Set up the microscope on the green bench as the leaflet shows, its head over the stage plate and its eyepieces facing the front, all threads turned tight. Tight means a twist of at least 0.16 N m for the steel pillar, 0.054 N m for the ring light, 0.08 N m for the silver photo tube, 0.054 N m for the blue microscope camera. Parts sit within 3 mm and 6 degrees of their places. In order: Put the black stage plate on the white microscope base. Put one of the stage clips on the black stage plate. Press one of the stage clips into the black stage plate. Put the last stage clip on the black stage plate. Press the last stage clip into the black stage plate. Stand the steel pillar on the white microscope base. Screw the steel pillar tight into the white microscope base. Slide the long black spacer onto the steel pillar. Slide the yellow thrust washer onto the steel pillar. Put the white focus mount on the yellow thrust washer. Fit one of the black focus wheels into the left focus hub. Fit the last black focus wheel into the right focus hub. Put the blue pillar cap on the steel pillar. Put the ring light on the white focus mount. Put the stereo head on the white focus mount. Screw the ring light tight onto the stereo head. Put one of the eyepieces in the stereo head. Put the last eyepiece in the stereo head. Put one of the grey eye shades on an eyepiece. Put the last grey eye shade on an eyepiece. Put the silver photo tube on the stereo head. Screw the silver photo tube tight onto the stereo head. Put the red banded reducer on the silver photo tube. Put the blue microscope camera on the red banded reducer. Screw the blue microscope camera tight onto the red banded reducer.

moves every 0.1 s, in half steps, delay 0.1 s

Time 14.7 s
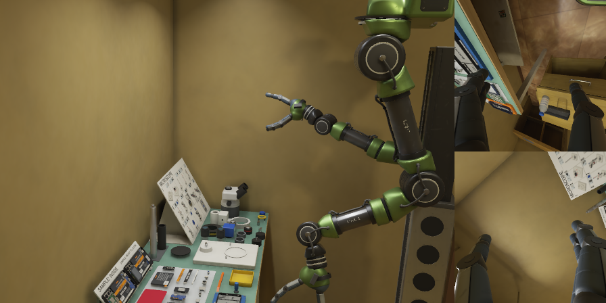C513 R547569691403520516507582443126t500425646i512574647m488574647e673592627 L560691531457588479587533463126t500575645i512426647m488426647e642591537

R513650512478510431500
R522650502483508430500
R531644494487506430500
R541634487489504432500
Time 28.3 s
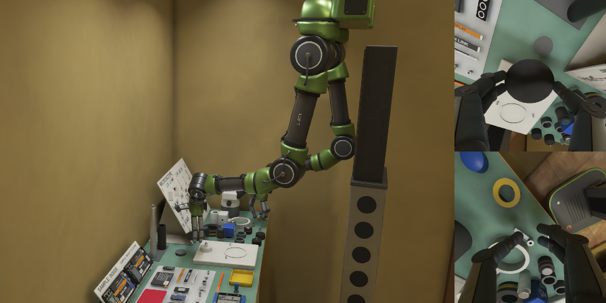C513 R543693722500600499572499431021t500480645i512519646m488519646e625596680 L484677640499600500496500600073t500545645i512455646m488455646e562599588

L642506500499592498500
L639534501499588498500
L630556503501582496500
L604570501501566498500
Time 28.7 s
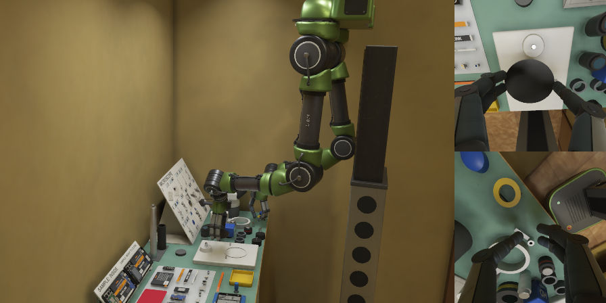C513 R542693722500600499572499431021t500480645i512519646m488519646e625596680 L507680640499600499546501589073t500545645i512455646m488455646e571599583

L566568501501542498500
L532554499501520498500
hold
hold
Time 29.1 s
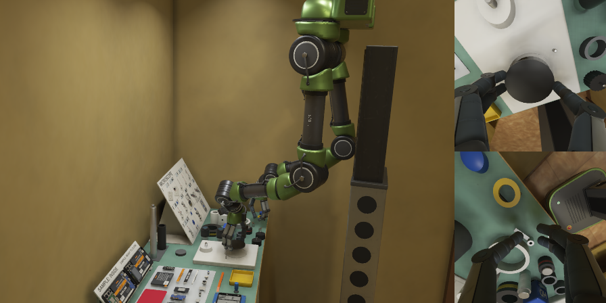C513 R542693722500600499572499431021t500480645i512519646m488519646e625596680 L516690640500600500562500579073t500545645i512455646m488455646e571599583

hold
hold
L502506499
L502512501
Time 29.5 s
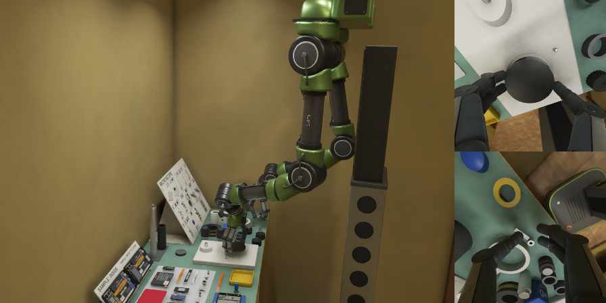C513 R542693722500600499572499431021t500480645i512519646m488519646e625596680 L516690640500600500562500579073t500545645i512455646m488455646e571599583

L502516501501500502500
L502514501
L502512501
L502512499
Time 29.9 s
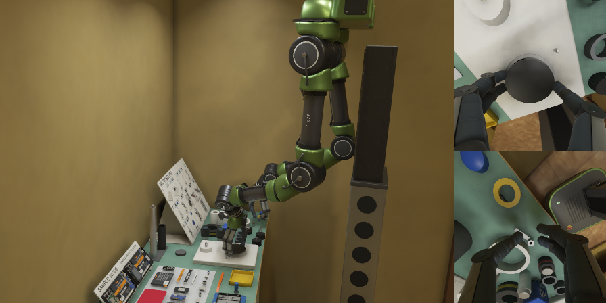C513 R542693722500600499572499431021t500480645i512519646m488519646e625596680 L516693640499600500562500579073t500545645i512455646m488455646e570599584

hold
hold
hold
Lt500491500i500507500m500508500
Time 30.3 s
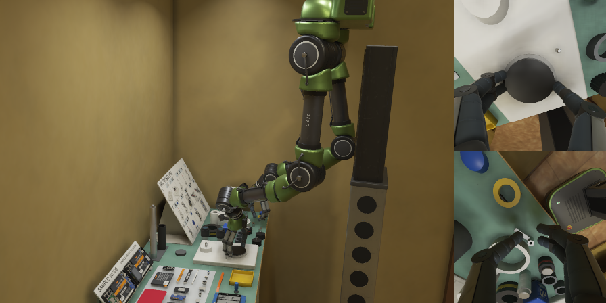C513 R542693722500600499572499431021t500480645i512519646m488519646e625596680 L516694640499600500562500579076t500547645i512454646m488454646e570599584

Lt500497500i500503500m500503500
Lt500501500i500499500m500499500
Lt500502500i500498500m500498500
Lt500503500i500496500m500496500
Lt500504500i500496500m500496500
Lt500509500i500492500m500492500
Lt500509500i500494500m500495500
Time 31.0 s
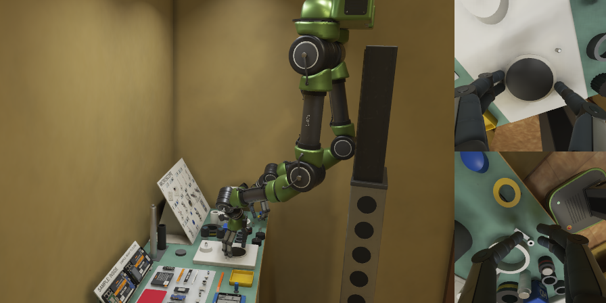C513 R542693722500600499572499431021t500480645i512519646m488519646e625596680 L516694640499600500562500579085t500551645i512450646m488449646e570599584

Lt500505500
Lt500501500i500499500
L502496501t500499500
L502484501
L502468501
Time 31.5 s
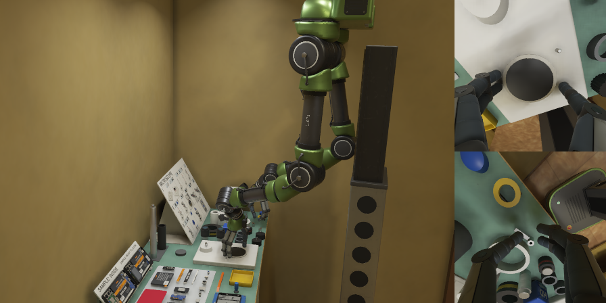C513 R542693722500600499572499431021t500480645i512519646m488519646e625596680 L516694640499600500562500579093t500556645i512446646m488446646e570599584

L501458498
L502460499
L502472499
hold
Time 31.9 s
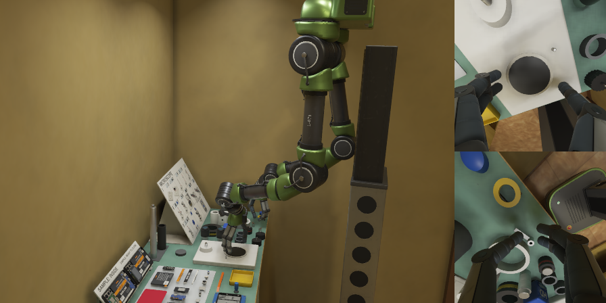C513 R542693722500600499572499431021t500480645i512519646m488519646e625596680 L516687640499600500561500579092t500556645i512446646m488446646e572599582

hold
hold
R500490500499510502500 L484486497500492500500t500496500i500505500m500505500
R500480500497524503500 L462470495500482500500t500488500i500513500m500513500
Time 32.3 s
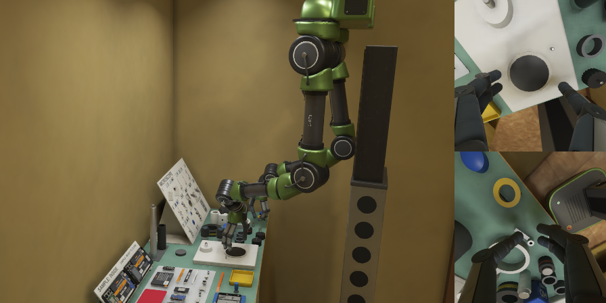C513 R542693722500600499571499430021t500480645i512519646m488519646e625596680 L516687640499600500561500579091t500555645i512447646m488447646e572599582

R499466498493544504500 L431448494498466499500t500488500
R497456497490560505500 L409432492498454499500t500488500i500512500m500512500
R495446496488572505500 L388420490498444499500t500488500i500512500m500512500
R495444496488578507500 L378414490498440499500t500488500i500512500m500512500
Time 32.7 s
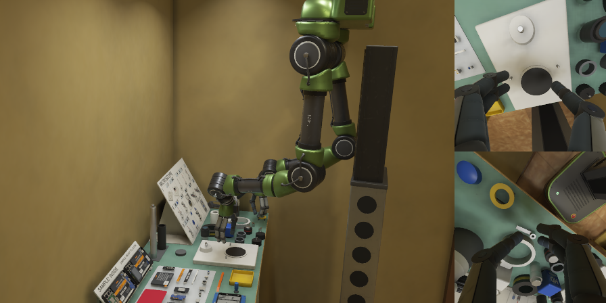C513 R542685721496600494542496409021t500480645i512519646m488519646e626596681 L499675639500600499537501593057t500538646i512464646m488464646e569599585

R495444496486582506500 L372412490496438501500t500488500i500511500m500511500
R497450495486582506500 L370412489496436501500t500497500i500502500m500502500
R497456497486582506500 L370414487496434501500t500498500i500502500m500502500
R499464496486582506500 L370414487498434501500t500497500i500502500m500502500
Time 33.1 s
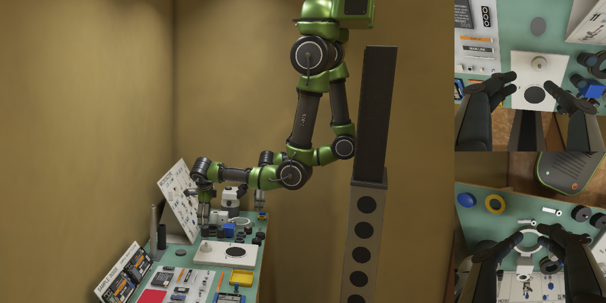C513 R541677721489599490501490401021t500480645i512519646m488519646e626596682 L480662637501600498505502600045t500531646i512469647m488470647e558599589

R499472496486582506500 L368414487498434501500t500492498i500506499m500506499
R499478496486584506500 L368414489498434501500t500499500i500501500m500501500
R499486496485584508500 L366416488498432499500t500495499i500504499m500504499
R499488496485582508500 L368420489498432499500t500502501i500500501m500500501
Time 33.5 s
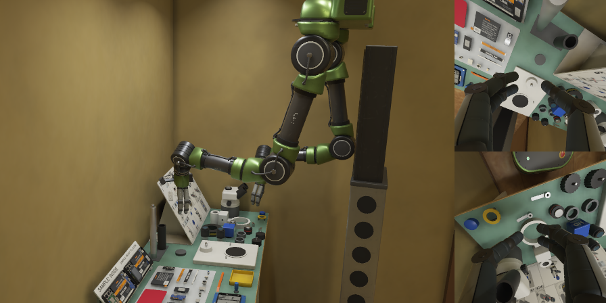C513 R540673720478597490450480416021t500480645i512519646m488519646e623597682 L454646635503600497461504592035t500526645i512474646m488474646e543595593

R501492496483582508500 L372430488498434501500
R502494494484582506500 L385446487498442501500
R504496495484582506500 L421482492498460501500
R506498495486582506500 L458512494499478502500
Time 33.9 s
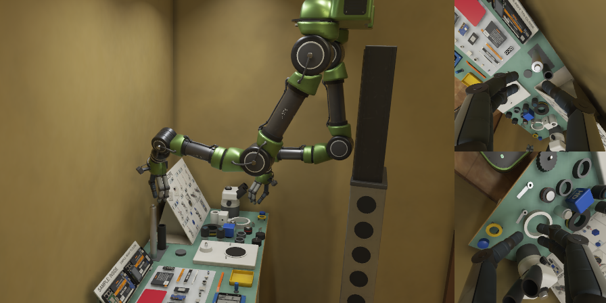C513 R540672719471595493421472445021t500480645i512519646m488519646e621597682 L437638634504600497436505577038t500528646i512473647m488473647e528589597

R505498497486582506500 L488524497
R505498497486584504500
R505500497486584504500
R505502497487584502500
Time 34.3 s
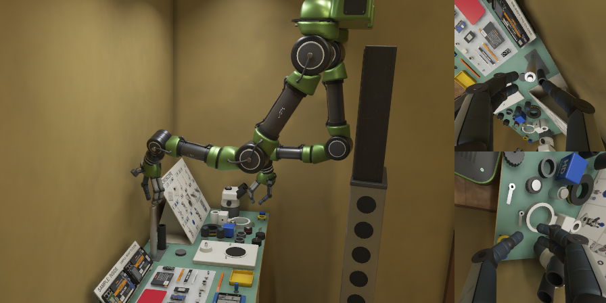C513 R540672719466594502406466497021t500480645i512519646m488519646e620597682 L435642633503600497433505574038t500528646i512473647m488473647e528589597

R505504497487582502500
R505506497485582502500
R505508497484582499500
R507512498484582497500
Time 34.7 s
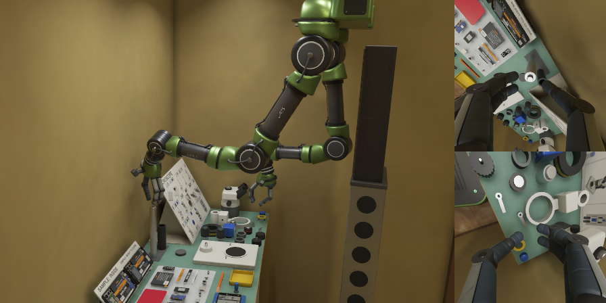C513 R541673719468594510414467539021t500480645i512519646m488519646e619598681 L435642634503600497433505574038t500528646i512473647m488473647e528589597

R506518500483582495500
R506524502482582491500
R505534504479582488500
R505540504479580486500
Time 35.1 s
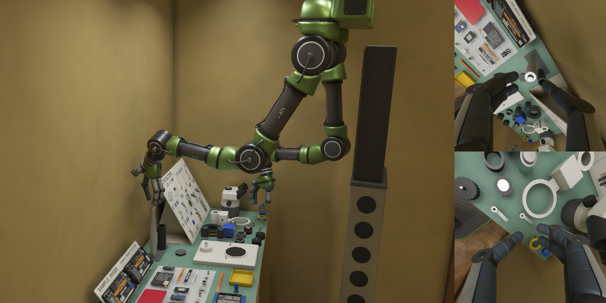C513 R542678719480597513446478581021t500480645i512519646m488519646e615598682 L435642633503600497433505575038t500528646i512473647m488473647e528589597

R505550504477580485500
R505554506478578483500
R507556506478574483500
R507552506482568484500
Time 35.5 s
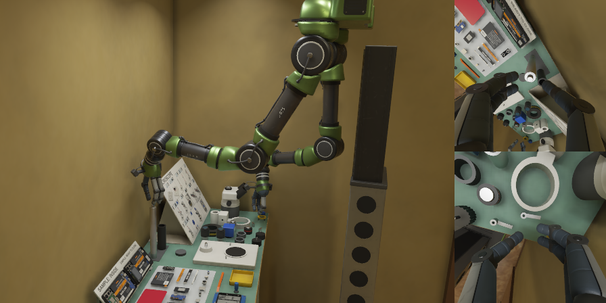C513 R543687720494600506486494599021t500480645i512519646m488519646e609599685 L435642634503600497433505575038t500528646i512473647m488473647e528589597

R505542504485554487500
R504532501490538491500
R502516501493522496500
hold
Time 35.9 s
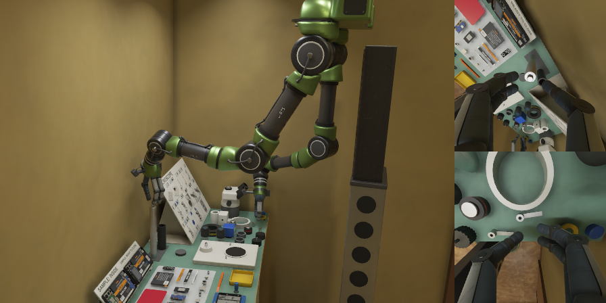C513 R543693720500600500508500600021t500480645i512519646m488519646e605599688 L435642634503600497433505575038t500528646i512473647m488473647e528589597

R502500501
hold
hold
R496498499506502500500t500493500i500507500m500507500
R491496495511506497500
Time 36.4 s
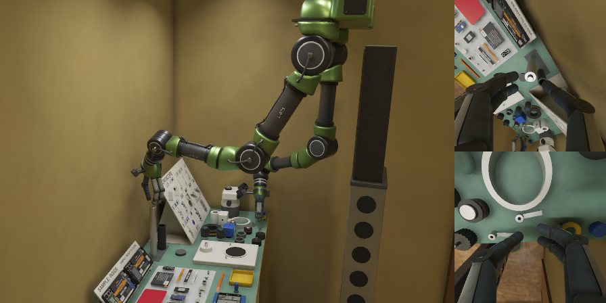C513 R543693720500600500509500600024t500479646i512520646m488520646e605599688 L435642634503600497433505575038t500528646i512473647m488473647e528589597

R487494494518510497500
R486492492520514497500t500498500
R484492491521514498500
R482490491520514497500
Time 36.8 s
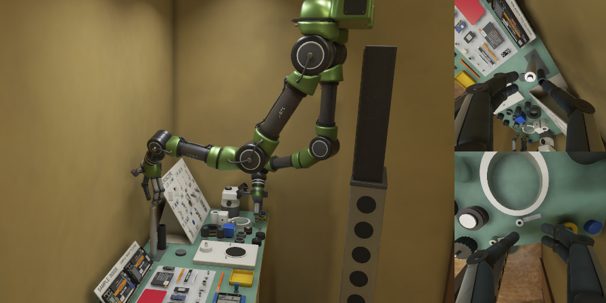C513 R540692720503599511516489598035t500473646i512525646m488525646e607599687 L435642634503600497433505575038t500528646i512473647m488473647e528589597

R481492492520514497500
R483492493520514497500
R485500494520512497500
R487506494517510499500
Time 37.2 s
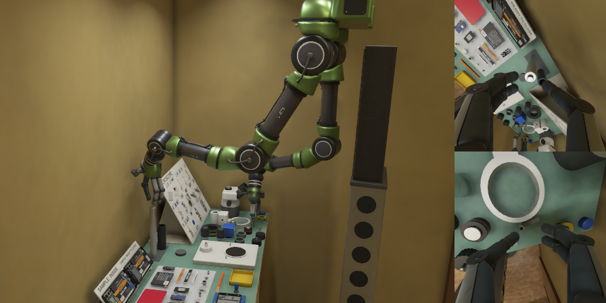C513 R537691719506597522523477595035t500473646i512526646m488526646e609599686 L435642634503600497433505575038t500528646i512473647m488473647e528589597

R493518496511508499500
R497526497
R500532500
R502530501
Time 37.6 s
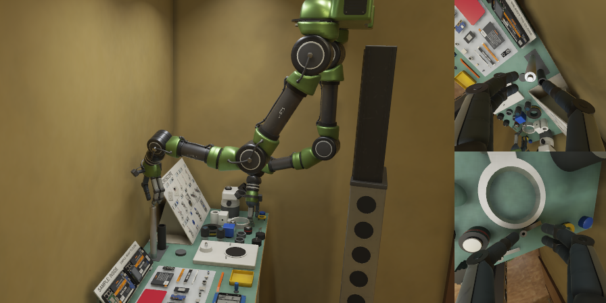C513 R536695718508596526526473593035t500473646i512526646m488526646e608599687 L435642634503600497433505575038t500528646i512473647m488473647e528589597

R502522501
R502510501
R504502507
R509500513
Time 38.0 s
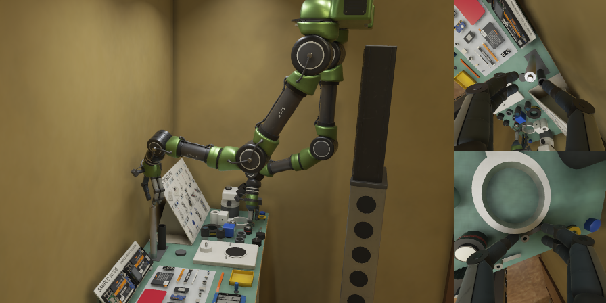C513 R536697719508596526526473593035t500473646i512526646m488526646e606599688 L435642634503600497433505575038t500528646i512473647m488473647e528589597

R511500520
R510500522
R510498522
R509496519
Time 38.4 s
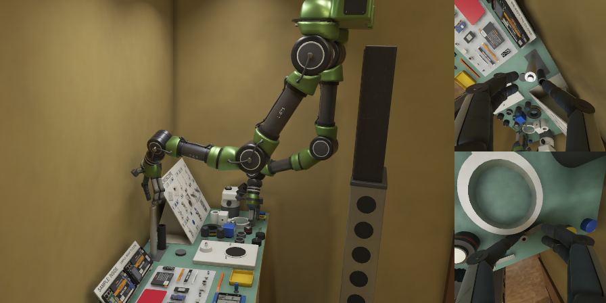C513 R538698722507596526526473593035t500473646i512526646m488526646e606599688 L435642634503600497433505575038t500528646i512473647m488473647e528589597

R505482510
R502470501
R500462494496496501500
R502466492491492502500
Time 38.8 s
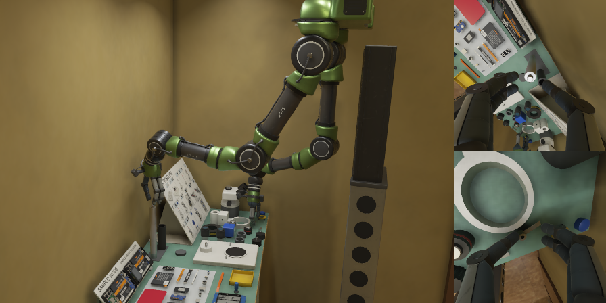C513 R538694723507596526526473593035t500473646i512526646m488526646e607599687 L435642634503600497433505575038t500528646i512473647m488473647e528589597

R504478495485486502500
R506492495480484503500
R504500495479482502500
R504504495478484504500
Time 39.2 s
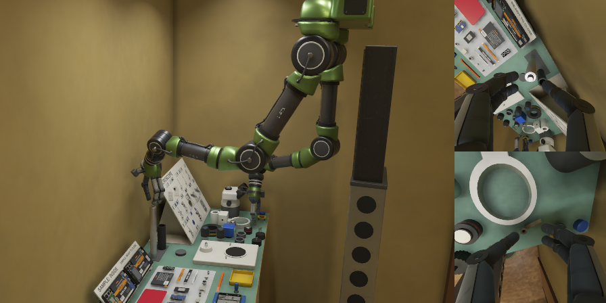C513 R539691722504599516518483597035t500473646i512526646m488526646e607599687 L435642633503600497433505575038t500528646i512473647m488473647e528589597

R504504495480484505500
R506504493480484505500
R506504495482484503500
R506502495483486501500
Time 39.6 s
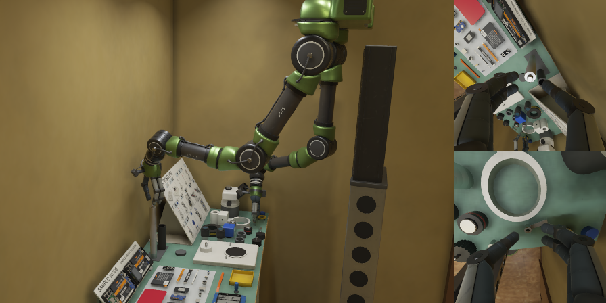C513 R539692721500600505509495599035t500473646i512526646m488526646e604599689 L435642634503600497433505575038t500528646i512473647m488473647e528589597

hold
hold
hold
hold
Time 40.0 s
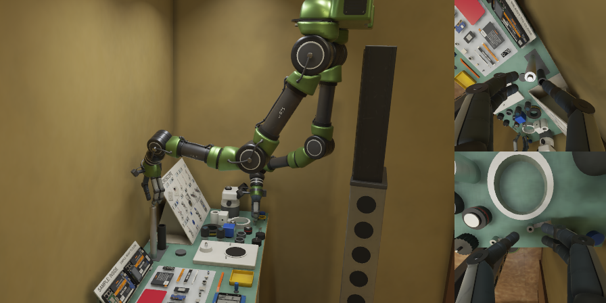C513 R539693721500600500505500600035t500473646i512526646m488526646e602599691 L435642634503600497433505575038t500528646i512473647m488473647e528589597

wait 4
R502502499500490500500t500505500i500496500m500496500
R503508497500482500500
R502518494499474502500t500505500i500496500m500496500
R502526494499474502500t500501500i500499500m500499500
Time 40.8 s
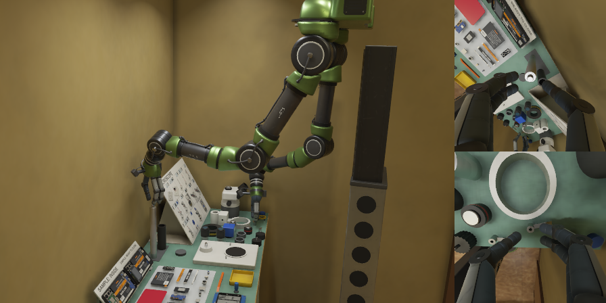C513 R539694720500600500497500600027t500478645i512522646m488522646e601599691 L435642634503600497433505575038t500528646i512473647m488473647e528589597

R501532496500480500500t500509497i500494498m500494498
R501532498t500501500i500497500m500497500
R501522498500496500500t500509497i500494498m500494498
Rt500497501i500500501m500500501
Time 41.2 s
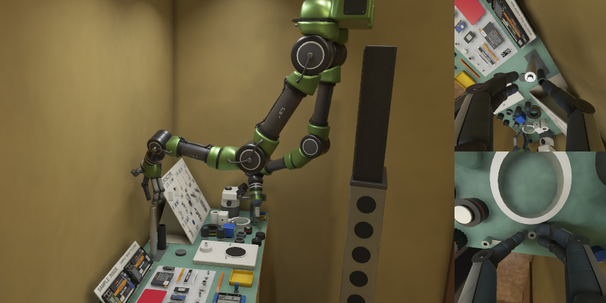C513 R539699720500600500488500599016t500484644i512517645m488517645e597599694 L435642634503600497433505575038t500528646i512473647m488473647e528589597

Rt500497501
hold
hold
hold
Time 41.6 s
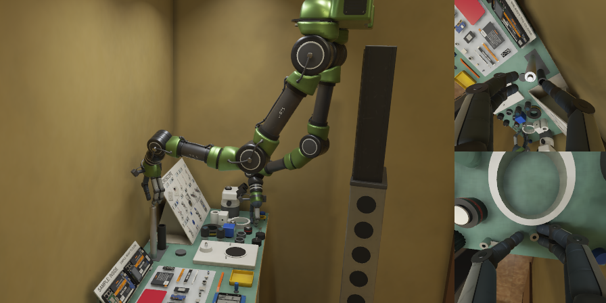C513 R539699720500600500488500599021t500480645i512519646m488519646e597599694 L435642634503600497433505575038t500528646i512473647m488473647e528589597

hold
Rt500504500i500496500m500496500
hold
Rt500504500i500496500m500496500
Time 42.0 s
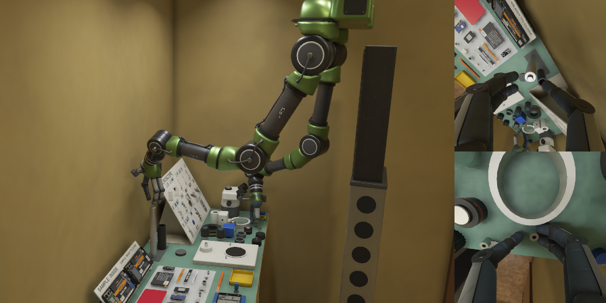C513 R539699720500600500488500599017t500483645i512517646m488517646e597599694 L435642634503600497433505575038t500528646i512473647m488473647e528589597

Rt500504500i500496500m500496500
Rt500504500i500496500m500496500
Rt500504500i500495500m500495500
Rt500502500i500499500m500499500
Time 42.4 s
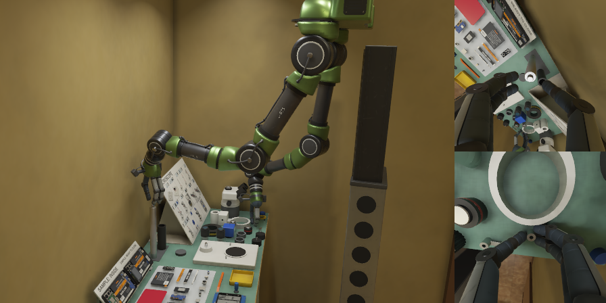C513 R539699720500600500488500599008t500487645i512512647m488512647e597599694 L435642634503600497433505575038t500528646i512473647m488473647e528589597

Rt500506497i500496498m500496498
Rt500510495i500493497m500493497
Rt500511495i500492497m500492497
Ri500492497m500492497
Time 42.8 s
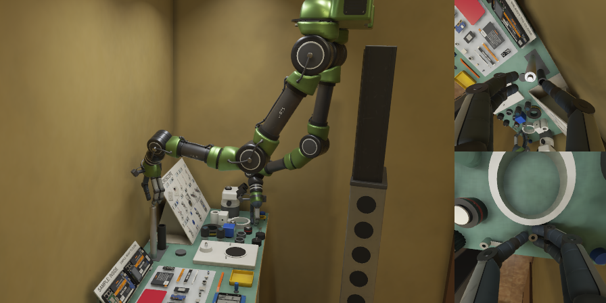C513 R539700720500600500488500599002t500491643i512511646m488510645e597599694 L435642634503600497433505575038t500528646i512473647m488473647e528589597

hold
R500486500
R501466498500498500500
R495440490502486507500
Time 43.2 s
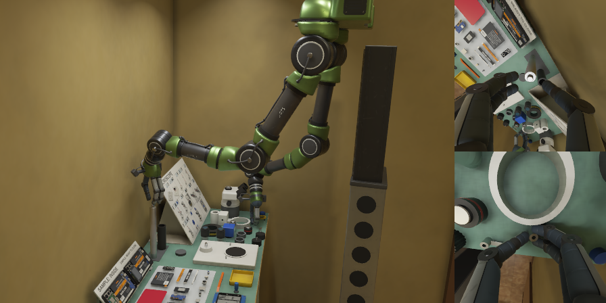C513 R539696720500600500487500599002t500491643i512510646m488509645e598599693 L435642634503600497433505575038t500528646i512473647m488473647e528589597

R488422476506466514500
R478414462510444524500
R470418454511430528500
R463428450512424531500
